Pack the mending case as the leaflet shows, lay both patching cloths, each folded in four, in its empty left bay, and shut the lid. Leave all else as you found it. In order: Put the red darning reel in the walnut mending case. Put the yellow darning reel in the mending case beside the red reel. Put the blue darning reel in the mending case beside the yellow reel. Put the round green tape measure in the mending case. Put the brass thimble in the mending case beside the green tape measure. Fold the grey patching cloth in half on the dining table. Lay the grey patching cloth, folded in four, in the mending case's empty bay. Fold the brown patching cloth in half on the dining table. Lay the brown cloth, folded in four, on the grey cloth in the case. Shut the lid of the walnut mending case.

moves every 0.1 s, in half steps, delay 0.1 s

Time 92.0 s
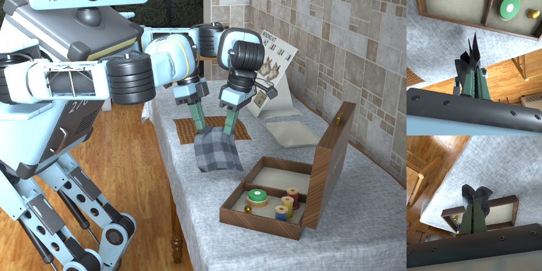C522 R494627572525595484541504591001e456573507 L512626562478597506458496409003e504578633

R543500481492466498500 L551498505492466498500
R544500479492466498500 L549500504492466498500
R544502479492466498500e495496490 L549500504492468498500
R544502479492466498500e495496490 L549498504492468498500
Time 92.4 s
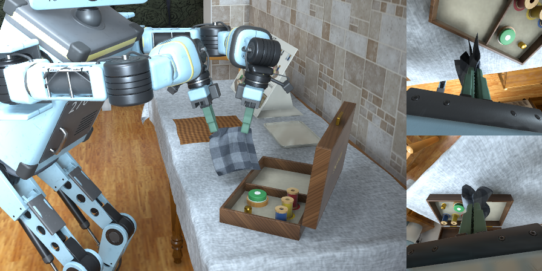C522 R503627568531594486517509598001e455573505 L523626563479598495483491402003e505578637

R545500480494466498500e495498490 L547498503492466498500
R546500478494466498500 L546498505492466498500
R546500478492468498500 L544500505492468498500
R545502480492468498500 L543502502492468498500
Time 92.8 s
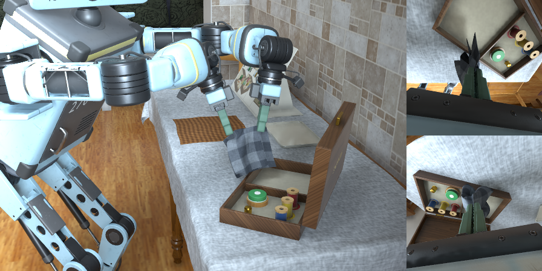C522 R513627563535593490492514599001e454573503 L533625564483597484508486401003e505578640

R549500481492466498500 L545498503492466498500
R550500479492466498500 L544498505492466498500
R550500479492466498500 L543500504492466498500
R549500481492466498500 L541500504492468498500
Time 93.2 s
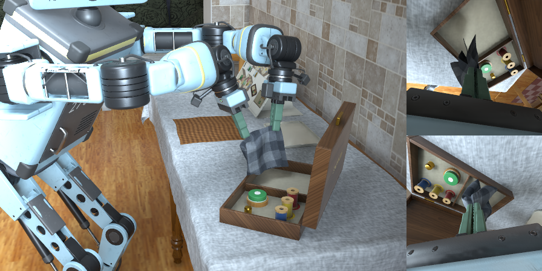C522 R524627559538592494468520593001e454574502 L543625564490596476532480407003e506579642

R549498481492466498500 L541500504492468498500
R551498482492468498500e507500512 L541502502492466498500
R553500482492468498500 L541502502492466498500
R553500482492466498500 L539502501492466498500
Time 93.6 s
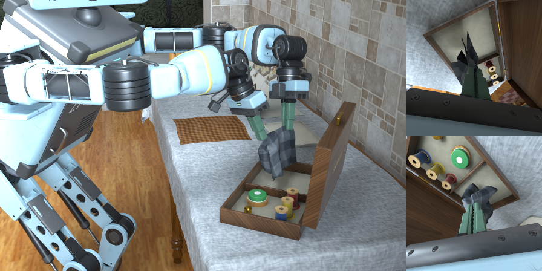C522 R535627555541591499446525581001e455576504 L552626565498595469554475420003e506580643

R553500482492466500500 L537500501492468498500
R553498484492466498500 L537500501492468498500
R555498485492466498500 L537502501492466498500
R555500483492466498500 L535502500492466498500
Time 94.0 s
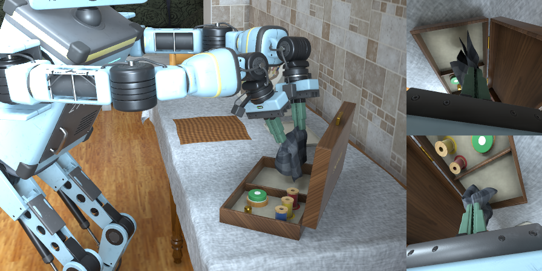C522 R547627551541591504428530563001e457578509 L560626565508593464572470437003e506580643

R554498487492468498500 L535500500492468498500
R545498488494472498500 L532500499494474498500
R534498491494478498500 L523502499496480499500
R519500493496488499500 L511502499499488498500
